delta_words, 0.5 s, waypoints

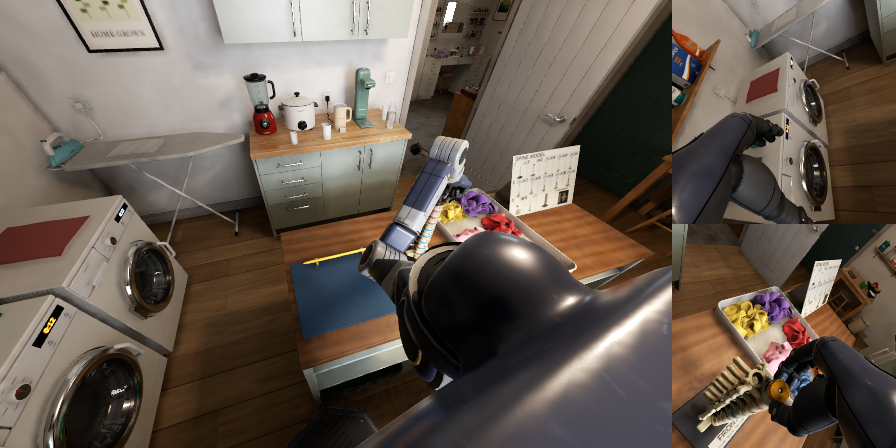R 341 455 570, 0 100 1, 79 0 61, 20, tips 15 31 124, 24 67 125, 6 65 124, -10 40 64, -21 39 58. L -564 263 48, 0 100 0, 64 0 -76, 96, tips 15 12 123, 21 -106 124, 4 -106 125, -13 -107 122, -28 -104 102. Base. Head -40 45. Camera 1626, 0 70 71, 100 0 0

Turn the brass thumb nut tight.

R right 0 cw 10 close 16t502516495i498489497m500492498r500500495l501500496 L right 0 tipaway 0 B500500500 E500500
